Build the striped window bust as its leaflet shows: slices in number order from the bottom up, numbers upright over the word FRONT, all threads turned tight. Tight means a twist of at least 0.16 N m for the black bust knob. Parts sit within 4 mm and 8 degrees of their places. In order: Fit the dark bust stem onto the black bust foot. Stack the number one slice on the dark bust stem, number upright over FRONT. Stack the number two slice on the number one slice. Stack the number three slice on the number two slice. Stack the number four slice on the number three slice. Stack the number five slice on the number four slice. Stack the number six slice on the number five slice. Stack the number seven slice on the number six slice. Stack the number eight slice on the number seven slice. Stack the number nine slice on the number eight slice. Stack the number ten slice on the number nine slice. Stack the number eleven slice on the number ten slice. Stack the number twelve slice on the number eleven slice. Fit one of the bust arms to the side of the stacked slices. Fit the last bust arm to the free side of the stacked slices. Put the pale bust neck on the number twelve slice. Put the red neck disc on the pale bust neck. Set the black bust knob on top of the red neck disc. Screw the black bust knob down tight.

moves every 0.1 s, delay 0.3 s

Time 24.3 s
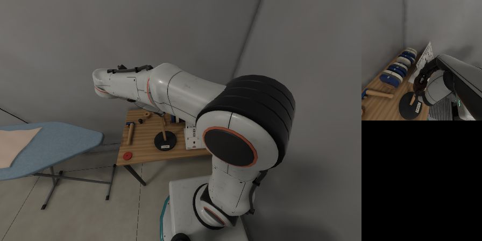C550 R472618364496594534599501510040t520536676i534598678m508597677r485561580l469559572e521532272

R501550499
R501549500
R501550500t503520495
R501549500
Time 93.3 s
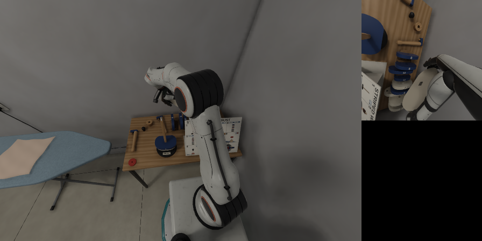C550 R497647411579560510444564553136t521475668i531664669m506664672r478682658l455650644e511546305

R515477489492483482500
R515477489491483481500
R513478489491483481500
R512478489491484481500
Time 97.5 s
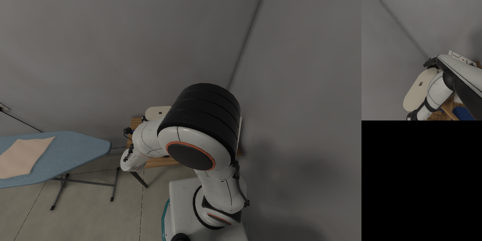C550 R471625365480521596597489522136t520475668i531664669m505664672r478682658l455650644e507535272

Rl499504497
Ri500501500l498504497
Ri500503499l498504497
Rl498504497
Ri500503498l499504497
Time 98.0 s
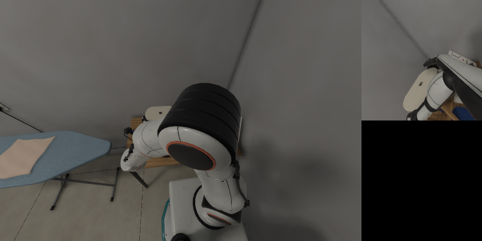C550 R471625365480521596597489522136t520475668i532665669m505664672r478682658l455651644e507535272

Ri500501499l499504497
hold
hold
Ri500506497l500504497
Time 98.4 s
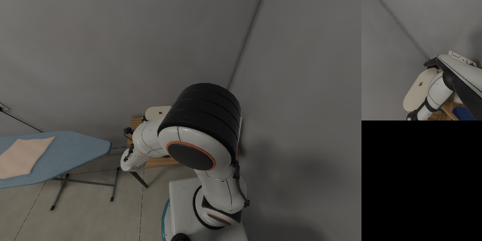C550 R471625365480521596597489522136t520475668i532667669m505664672r478682658l455651644e507535272

Rl499504497
hold
Ri500501499l498504497
hold
Ri501502499
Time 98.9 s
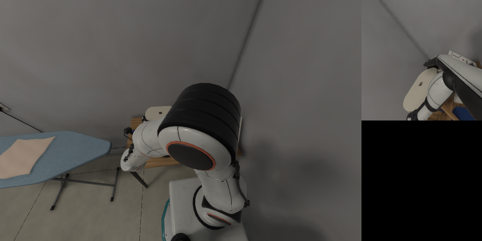C550 R471625365480521596597489522136t519475668i532668668m505664672r478682658l455652643e507535272

Ri501506497l499504497
hold
hold
R501505499501501500500
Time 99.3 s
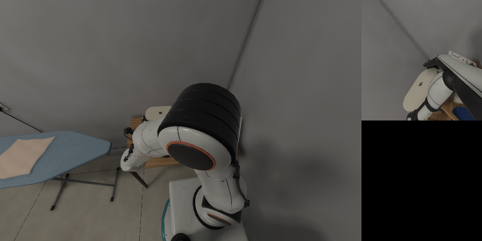C550 R471625365480521596597489522136t520475668i532665670m505664672r478682658l454653642e507535272

R501511498502502500500
R502516498503502501500
R503517498504501504500
R504516497505500506500
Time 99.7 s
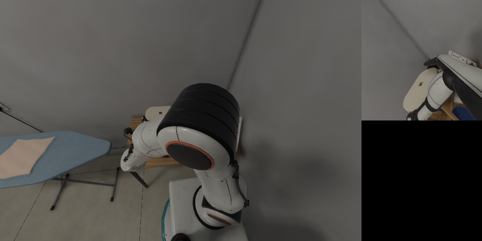C550 R471626365481521596597489522136t520475668i532670667m505664672r478682658l454654641e506536273

R504513497505500506500
R503510498
R502506500500500501500
R499502502
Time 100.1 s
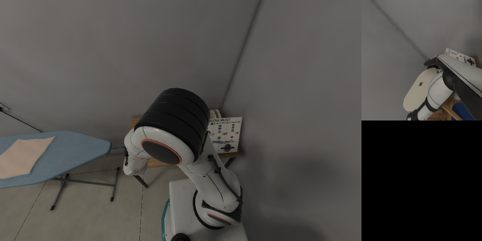C550 R472633364482514597598493519136t519475668i532670667m505664672r478682658l454654641e497540276

R497502504
R497502504498500497500
R500501501496500495500
R501500499495500494500
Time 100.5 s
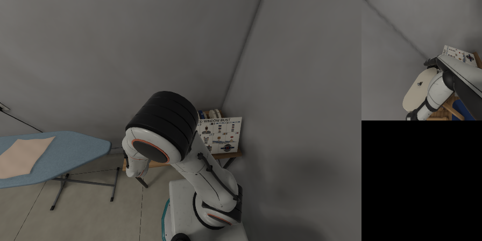C550 R472636363481511598598496519136t521475668i532670667m506664672r478682658l454654641e493542277

R501500499495500495500
R501500500497500497500
hold
hold
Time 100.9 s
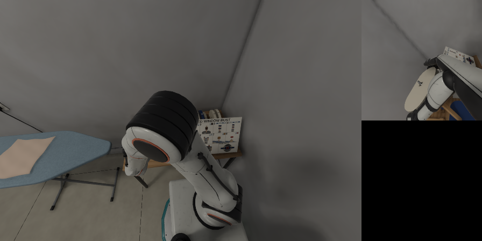C550 R471637364482517597598490519136t520475668i532670667m505664672r478682658l454654641e493542277

hold
R502510499
R502522499
R501537500
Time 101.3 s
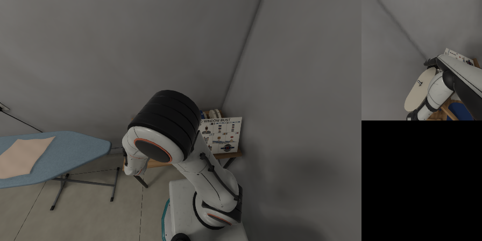C550 R471638364483520596597488520136t520475668i532670667m505664672r478682658l454654641e494542277

R501547500
R501553500
R502552500
R502552501
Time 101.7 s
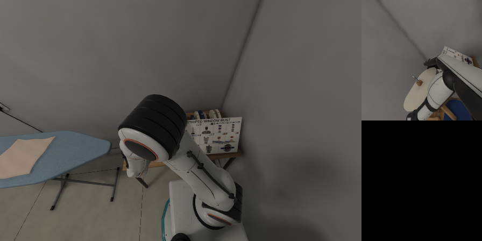C550 R471647364483519597597488520136t520475668i532670667m505663672r478682658l454655641e486547280

R501552501
R501552500
R501550500
R501544500
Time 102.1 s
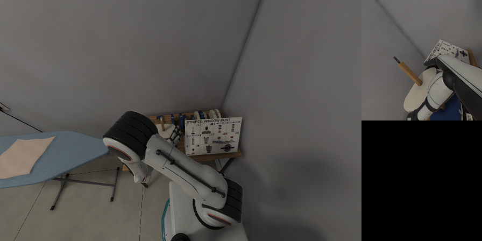C550 R472670364483518597597488519136t520475668i532670667m505663672r478682658l454655641e469566287

R501534500
R501521500
R502511501
hold
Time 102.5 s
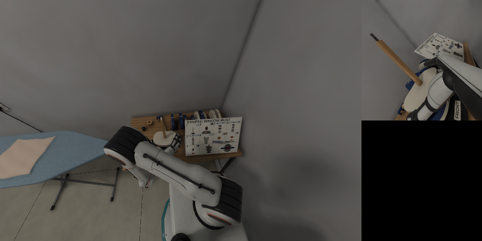C550 R472692364483518597597488519136t520474668i532670667m505663672r478682658l454655641e458586291

R501500500
hold
hold
Rt499508503i500499500m500492502l499503498
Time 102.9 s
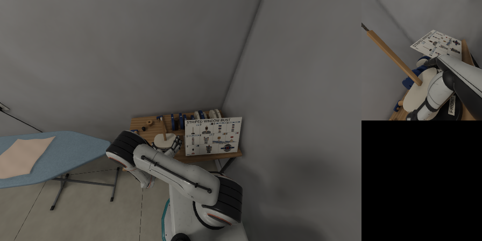C550 R472699364483519597597488520136t521474667i532670667m506663672r478682658l454655641e456592292

Rt500503501i499500500m500497501l500501499
Rt500499500i500502499m500501500
Rt498499499i500505497m500501499r500501499
Rt500498498i501504497m500502498r500503498l500502499
